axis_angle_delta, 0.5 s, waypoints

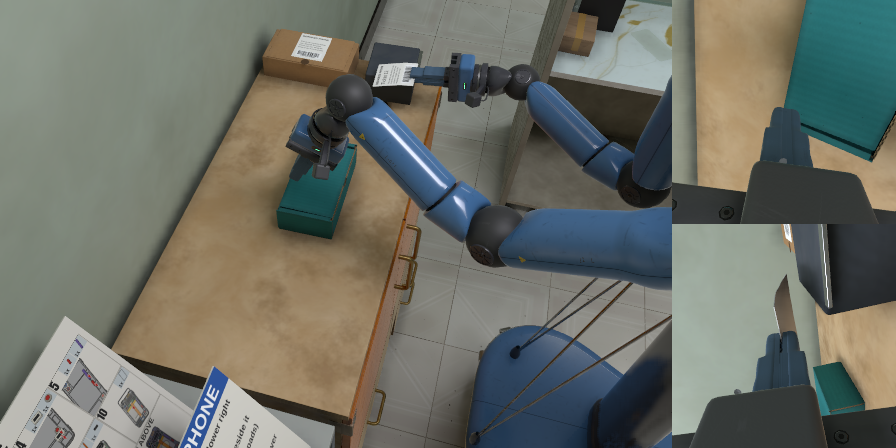R 553 -367 110, 99 5 -11, -11 -1 -99, 0. L 708 -9 134, 43 1 -90, -90 -2 -43, 0. Base. Camera 425 747 1040, 16 -58 -80, -96 -27 1

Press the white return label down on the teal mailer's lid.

right position: 6.5 17.5 -0.3; rotation: -0.08 -0.09 -0.99 0.5; gripper: 0.0
left position: 0.0 0.0 0.0; gripper: 0.0
base: 0.0 0.0 0.0
